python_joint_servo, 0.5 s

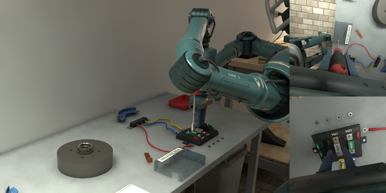R joints 100 15 -110 101 -84 71 -95, 403 -12 65, 0 0 -100, 3 100 0, 28. L joints 129 64 -90 126 -54 107 151, 291 244 311, 0 0 -100, 99 -12 0, 34. Torso joints 347. Base. Camera -286 1294 652, 57 -76 -31, -80 -60 2
right.servo_j([1.738, 0.267, -1.917, 1.767, -1.464, 1.246, -1.659])
right.gripper.move(0.028)
left.servo_j([2.247, 1.118, -1.564, 2.204, -0.949, 1.876, 2.630])
left.gripper.move(0.034)
torso.move(0.347)
base.move(0.000, 0.000, 0.000)

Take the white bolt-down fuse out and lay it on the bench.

right.servo_j([1.688, 0.253, -1.950, 1.750, -1.515, 1.208, -1.650])
left.gripper.move(0.000)
